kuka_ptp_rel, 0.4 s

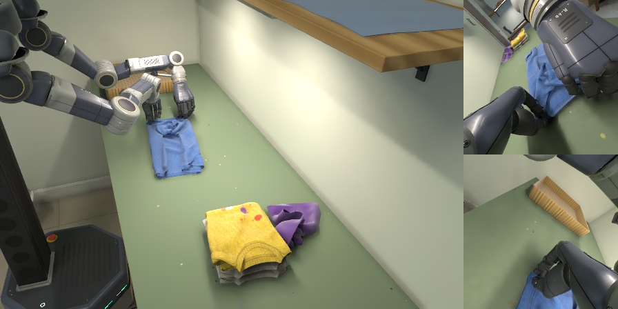R joints -11 59 -76 55 75 -51 -32, 439 208 797, 0 -2 -100, 2 100 -2, 2, tips 15 30 124, 21 45 124, 5 48 124, -13 47 121, -27 49 109. L joints 21 51 -19 40 53 -93 -94, 578 215 797, 0 -3 -100, -6 100 -3, 3, tips 14 -39 125, 21 -52 126, 4 -63 125, -13 -50 121, -28 -52 109. Torso joints 568. Base. Camera 370 -1225 1563, 24 79 -56, 96 -28 1

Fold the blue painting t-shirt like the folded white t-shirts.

R: PTP_REL {A1 0.27, A2 0.08, A3 -0.05, A4 0.54, A5 -0.17, A6 -0.22, A7 0.36}
R: GRIP(0.0)
R: SET_thumb({thumb_x 0.6, thumb_y 4.6, thumb_z -2.0})
R: SET_index({index_x 0.1, index_y -3.5, index_z -1.5})
R: SET_middle({middle_x -0.3, middle_y -1.0, middle_z -0.4})
L: PTP_REL {A1 0.07, A2 -0.25, A3 -0.01, A4 0.83, A5 -0.12, A6 -0.09, A7 0.54}
L: GRIP(0.0)
L: SET_thumb({thumb_x 0.4, thumb_y -5.1, thumb_z -2.2})
L: SET_index({index_x -0.2, index_y 3.2, index_z -1.3})
L: SET_middle({middle_x 0.3, middle_y 2.2, middle_z -1.0})
